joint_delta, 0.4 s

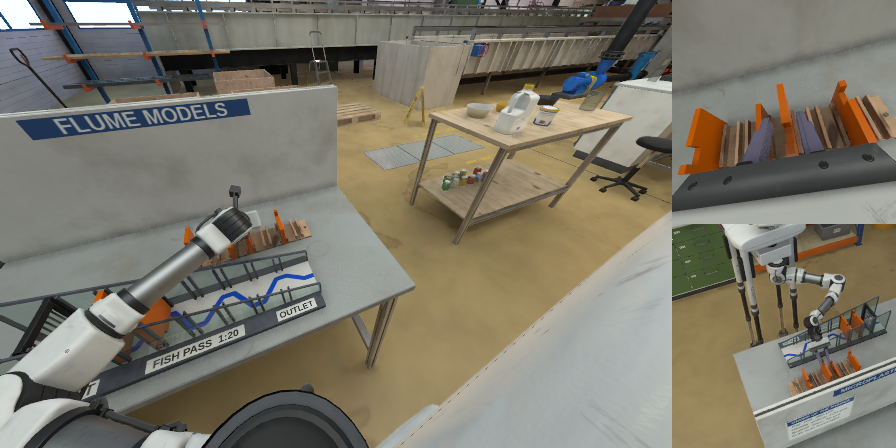R joints -57 84 88 118 140 66 -64, 844 -38 127, 79 -8 -61, -10 -99 0, 34. Torso joints 644. Base. Camera 243 -41 593, 65 -36 -67, -49 -87 0

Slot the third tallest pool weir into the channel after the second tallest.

R523479521453529474508486
